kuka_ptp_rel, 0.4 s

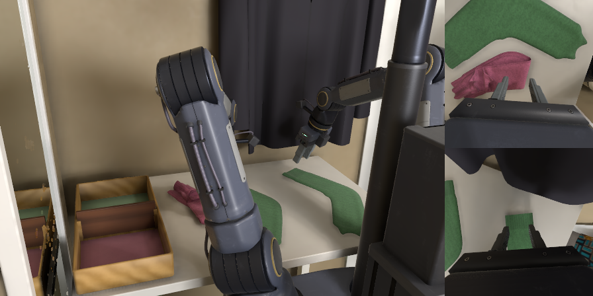R joints -12 25 -7 94 -11 43 -18, 551 -172 71, 34 18 -92, 46 -89 0, 42. L joints -28 12 -11 111 -19 64 -70, 375 157 76, 0 0 -100, -99 11 0, 44. Torso joints 293. Base. Camera -502 424 580, 88 -28 -38, -30 -95 1

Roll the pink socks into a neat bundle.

L: PTP_REL {A1 -0.79, A2 -1.89, A3 0.81, A4 2.15, A5 -0.45, A6 0.04, A7 -0.45}
